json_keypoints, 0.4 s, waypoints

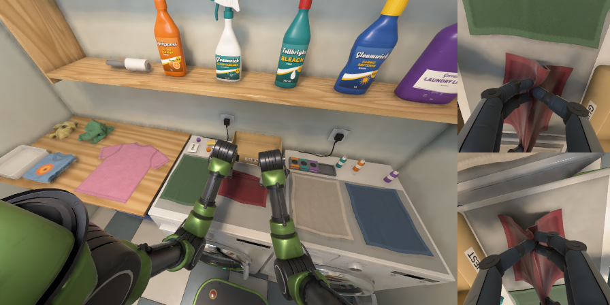R 573 -21 102, 0 0 -100, -100 8 0, 0, tips 0 -6 141, 12 9 144, -12 8 144. L 575 149 102, 0 0 -100, 100 6 0, 0, tips 0 7 141, 12 -9 144, -12 -8 144. Base. Camera 111 22 757, 66 19 -73, 27 -96 0
{"right": {"points": [573.5, -20.9, 221.6, 583.3, -21.7, 101.6, 563.4, -20.1, 101.7], "thumb": [0.0, -6.5, 140.6], "index": [11.5, 8.8, 143.9], "middle": [-11.5, 7.6, 143.7]}, "left": {"points": [575.0, 148.9, 221.7, 585.2, 149.1, 101.7, 565.2, 148.0, 101.7], "thumb": [0.0, 6.8, 141.0], "index": [11.5, -9.0, 144.4], "middle": [-11.5, -8.4, 143.9]}, "base": [0.0, 0.0, 0.000]}

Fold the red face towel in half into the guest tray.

{"right": {"points": [573.3, -21.5, 257.2, 584.0, -22.0, 137.3, 564.0, -20.4, 137.2], "thumb": [0.0, 14.2, 127.7], "index": [11.5, -10.9, 134.0], "middle": [-11.5, -11.1, 134.0]}, "left": {"points": [575.4, 148.6, 256.9, 585.4, 148.9, 136.9, 565.4, 147.7, 136.9], "thumb": [0.0, -15.0, 128.0], "index": [11.5, 11.1, 134.3], "middle": [-11.5, 11.4, 134.0]}, "base": [0.0, -0.1, 0.000]}
